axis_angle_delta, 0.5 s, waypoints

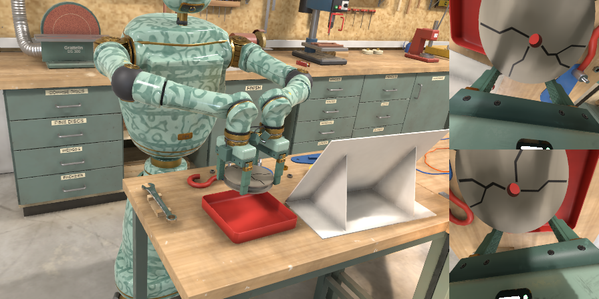R 571 -68 97, 0 -1 -100, 99 13 0, 89. L 557 57 95, -2 1 -100, -99 -11 2, 89. Base. Camera 1382 -643 622, -76 51 -40, 52 85 8

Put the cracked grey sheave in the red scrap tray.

right position: 4.9 -2.4 0.2; rotation: 0.51 -0.11 0.85 2.2; gripper: 8.8
left position: 4.8 -3.7 0.1; rotation: -0.18 -0.24 0.95 3.5; gripper: 8.7
base: 0.0 0.0 0.0
